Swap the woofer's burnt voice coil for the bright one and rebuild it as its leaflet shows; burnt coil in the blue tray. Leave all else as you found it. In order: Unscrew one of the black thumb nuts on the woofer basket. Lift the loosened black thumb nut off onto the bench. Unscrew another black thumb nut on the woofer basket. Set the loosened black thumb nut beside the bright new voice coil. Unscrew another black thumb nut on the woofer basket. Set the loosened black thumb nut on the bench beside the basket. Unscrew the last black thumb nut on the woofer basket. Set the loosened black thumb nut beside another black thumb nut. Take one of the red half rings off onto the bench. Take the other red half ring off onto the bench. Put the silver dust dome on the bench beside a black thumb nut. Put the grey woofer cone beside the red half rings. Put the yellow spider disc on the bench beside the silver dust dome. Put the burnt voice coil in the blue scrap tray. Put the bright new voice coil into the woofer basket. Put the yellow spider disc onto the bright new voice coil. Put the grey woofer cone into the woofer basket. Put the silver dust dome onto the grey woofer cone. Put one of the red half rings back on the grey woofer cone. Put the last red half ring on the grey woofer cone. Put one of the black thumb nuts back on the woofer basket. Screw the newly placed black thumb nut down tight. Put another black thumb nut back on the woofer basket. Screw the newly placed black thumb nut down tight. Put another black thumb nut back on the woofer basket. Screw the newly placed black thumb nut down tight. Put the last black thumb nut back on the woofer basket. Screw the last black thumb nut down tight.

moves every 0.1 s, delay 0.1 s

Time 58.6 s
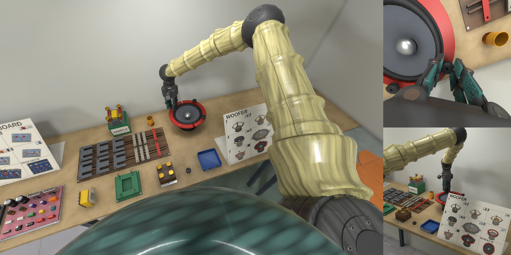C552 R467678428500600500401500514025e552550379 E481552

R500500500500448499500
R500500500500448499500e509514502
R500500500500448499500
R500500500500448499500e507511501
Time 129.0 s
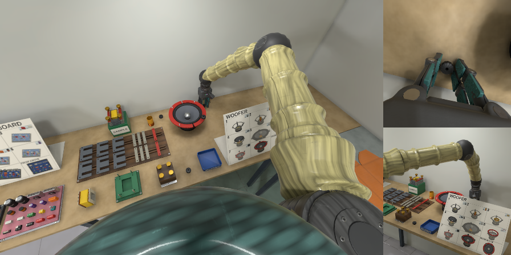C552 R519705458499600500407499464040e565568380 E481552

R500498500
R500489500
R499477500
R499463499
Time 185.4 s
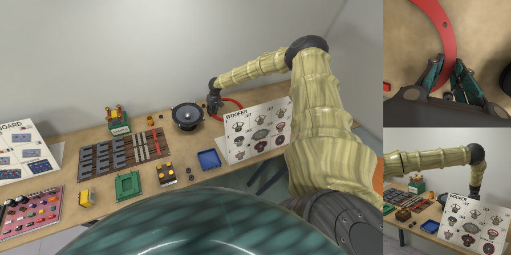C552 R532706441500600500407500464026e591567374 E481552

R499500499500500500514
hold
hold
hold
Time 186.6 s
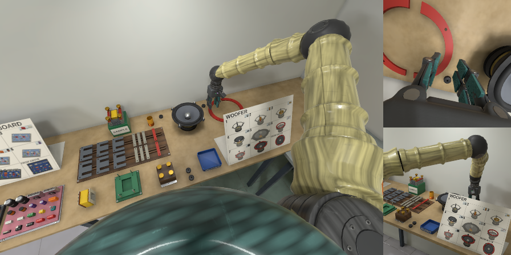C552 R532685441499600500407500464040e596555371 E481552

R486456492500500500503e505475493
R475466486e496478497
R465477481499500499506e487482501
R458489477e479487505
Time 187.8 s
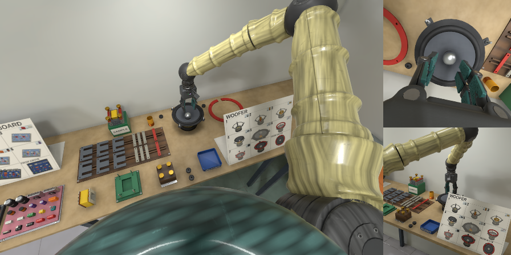C552 R493670418501600500407501464051e577538373 E481552

hold
hold
hold
R500508500
R500518500
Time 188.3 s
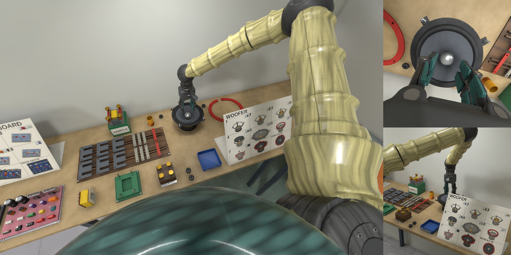C552 R491671417500600500407500464051e575539374 E481552

R500526500e495517505
R500528500e495518505
R500522500e496514504
R500514499
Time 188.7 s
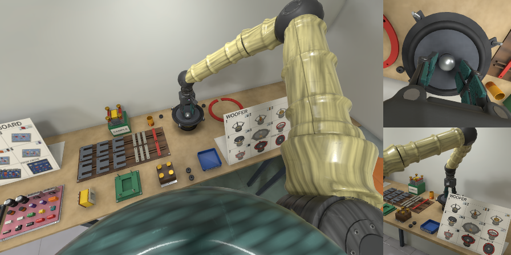C552 R492681417500600500407500464051e573545376 E481552

R500506499
hold
hold
R500500500500500500485
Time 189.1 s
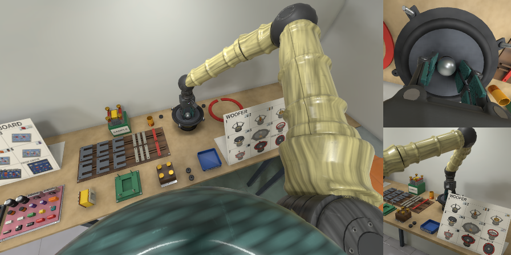C552 R492685417500600500407500464051e572548376 E481552

hold
hold
hold
hold
R500499500500500500496
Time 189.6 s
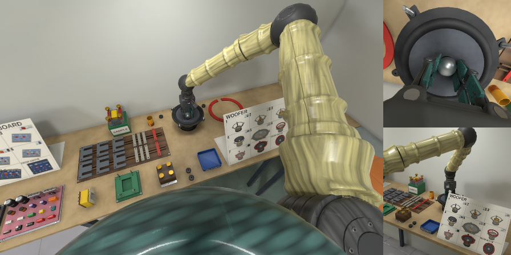C552 R492686417500600500407500464039e572548376 E481552

hold
hold
hold
R499489500
R499477500
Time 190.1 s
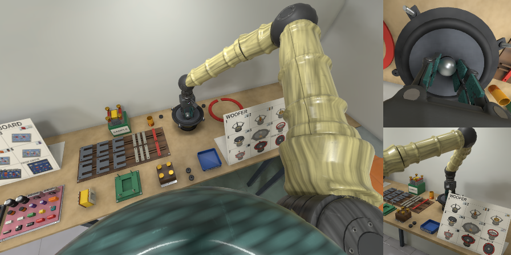C552 R492685417500600500407500464039e572548376 E481552

R500463498e511479493
R500454495e515474490
R499456488e514473489
R499465477e512474489
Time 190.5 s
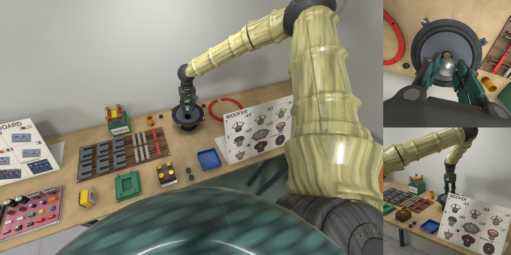C552 R491668416500600501407500464039e576538373 E481552

R498480464e509479491
R497495453e504485494
R498508448e499489496
R498514448e496491498
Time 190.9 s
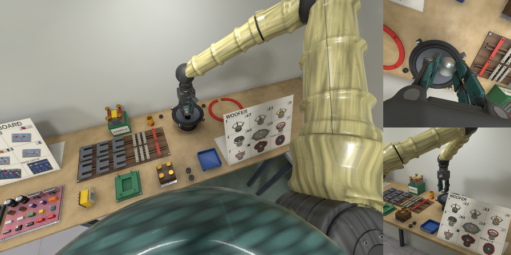C552 R491662396500600501407500464039e580528369 E481552

R497517447e492496501
R497517448e489497502
R498517448e486497502
R498517448e484501504
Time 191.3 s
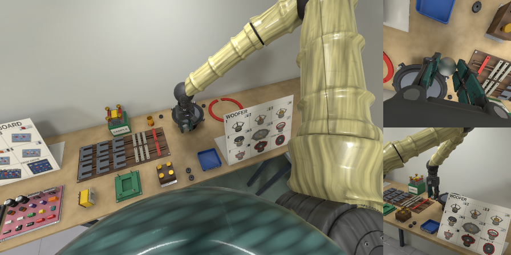C552 R490669376500600501407500464039e576526369 E481552

R498520450e482506506
R498526453e479513509
R499534459e479524512
R498540467e481533514
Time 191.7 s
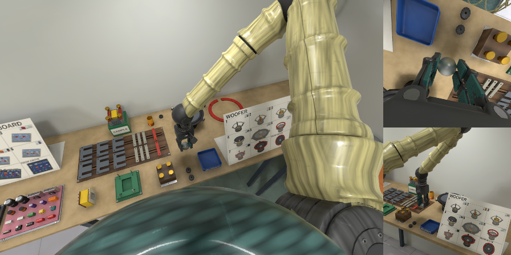C552 R490679355500600501407501464039e568529372 E481552

R499545478
R500544489
R500533496
R500521499
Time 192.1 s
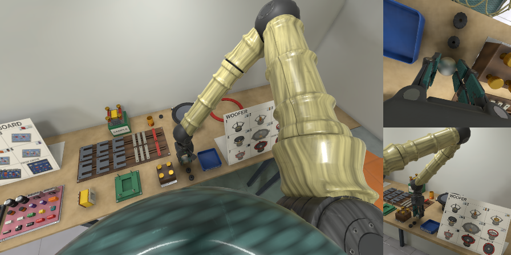C552 R490698346501600500407501464039e559545377 E481552

R500510499
R500504500
hold
hold
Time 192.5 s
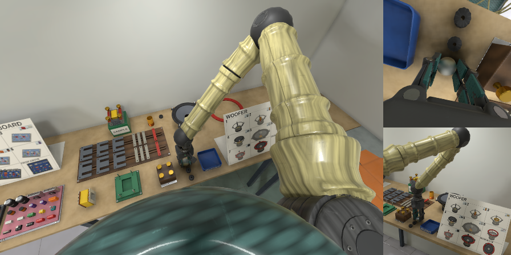C552 R490702346500600500407500464039e557550379 E481552

R500500500500500500512
hold
hold
hold
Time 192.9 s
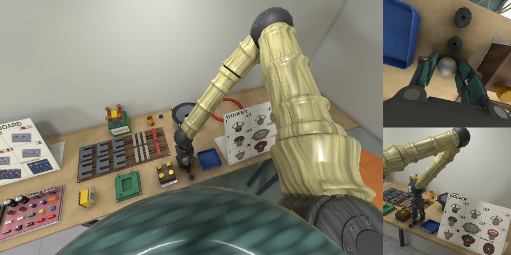C552 R490702346500600500407500464051e557551379 E481552

R499498500
R499490500
R500480500
R501467500
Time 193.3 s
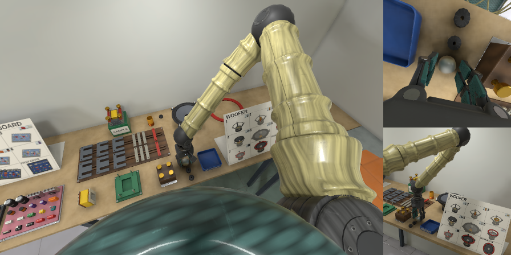C552 R490700346500600500407500464051e558549378 E481552

R501457503e516464490
R503455513500500501500
R508458524500500501497
R511467535499500501500e531472485
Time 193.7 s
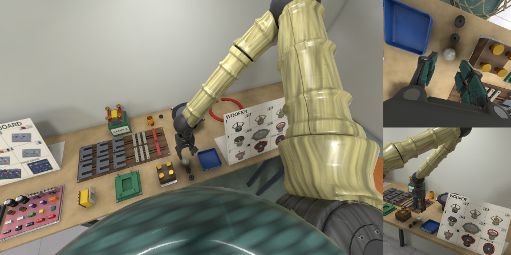C552 R491681351499600500407499464050e565534374 E481552

R513476543498500502500e538485487
R514484547498500503500e538495490
R515489549499500503497e534502492
R515492549499500503500e531508494
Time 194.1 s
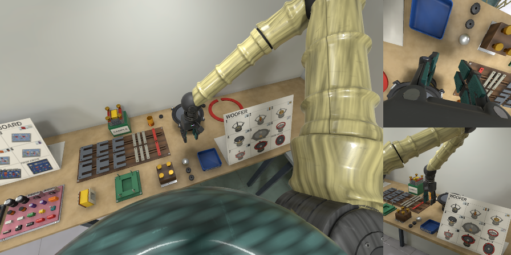C552 R497672369495600498407495464046e580526368 E481552

R515492549499500503500e529510494
R515492549500500503500e526511495
R515492548500500503496e523513496
R515492548500500502500e520514497
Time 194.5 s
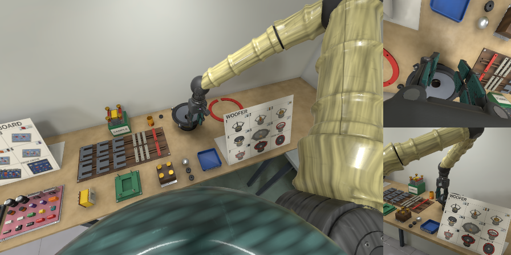C552 R504668394490599496407489464041e596532365 E481552

R514493548499500503500
R515495548499500503500
R515497548500500503497e509517501
R513504541500501502500e505519503
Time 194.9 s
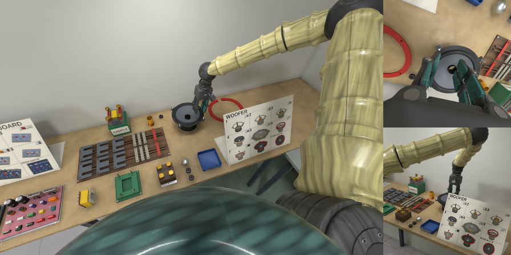C552 R510666415485599494408484464038e602540365 E481552

R510510533500501502500
R505514520
R502514509
R500509502
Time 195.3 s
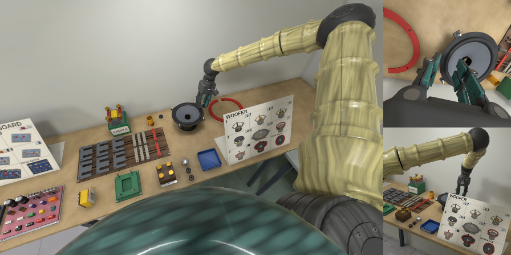C552 R513670425483598493408482465038e601545367 E481552

hold
hold
hold
R498506499
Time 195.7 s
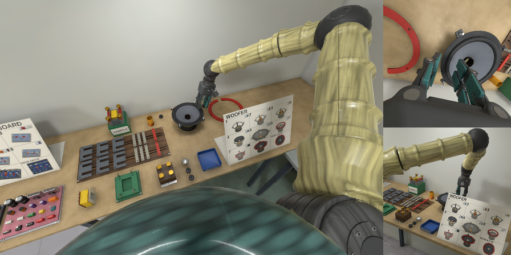C552 R513672426483598494408482465038e600546368 E481552

R497513499
R497518499
R497518499e494512505
R497515499e496512504
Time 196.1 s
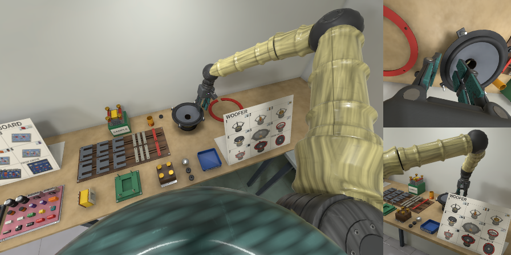C552 R513678425483598494408482465038e598548369 E481552

R498510499
hold
hold
R499499499500500500488
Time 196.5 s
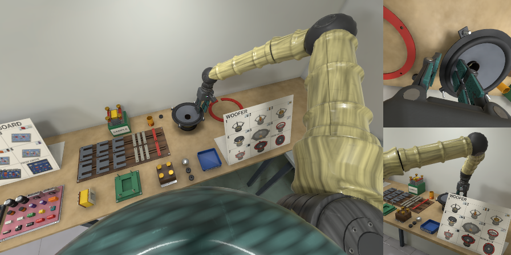C552 R512682425483598494408482465038e597552370 E481552

hold
hold
hold
hold
R500500500500500500496
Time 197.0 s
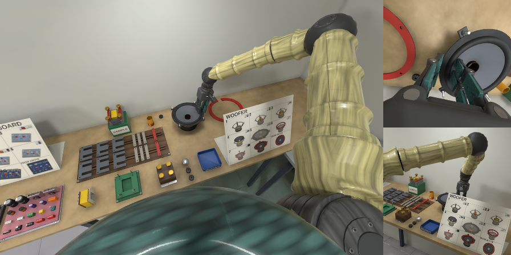C552 R512682425483598494408482465029e597552370 E481552

hold
hold
R499490500
R499478500
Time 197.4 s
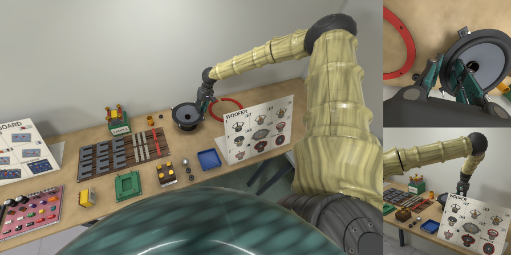C552 R512681425483598494408482465028e597552370 E481552

R500464499
R501455499e512479490
R505453502e515482489
R512457506e517484488
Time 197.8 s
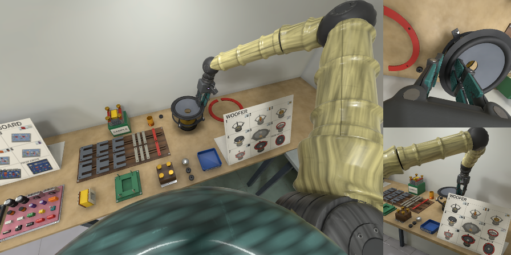C552 R513662426484598494408483465028e603542366 E481552

R524470512e518491489
R534485517e520501490
R541500520e520510492
R545509522e518514494
